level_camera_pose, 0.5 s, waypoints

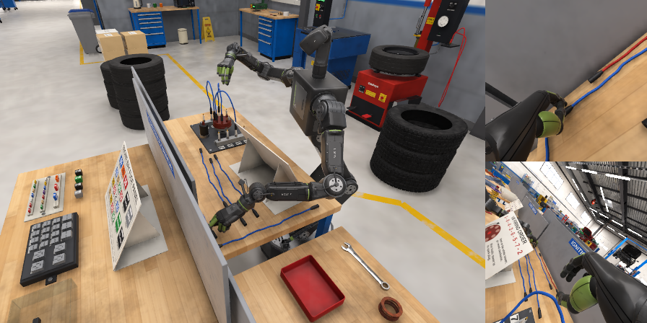R -90 503 1423, -13 90 -42, -26 -44 -86, 26, tips 15 26 124, 24 67 125, 6 67 125, -10 40 66, -22 39 60. L -87 862 708, -22 97 -9, 89 24 38, 3, tips 25 -79 96, 21 -97 126, 4 -97 125, -10 -40 66, -21 -39 60. Base. Camera 1708, 0 59 81, 100 0 0
R478626606487590458474456414026t500500500i500500500m500500500r500500500l500500500 L478715427478597491589524538003t500500500i500500500m500500500r500500500l500500500 B500500500

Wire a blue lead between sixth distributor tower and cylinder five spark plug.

R477626606487590458474456414026t500499500m500501500r500500499 L478711427478597491590524538002l501500499
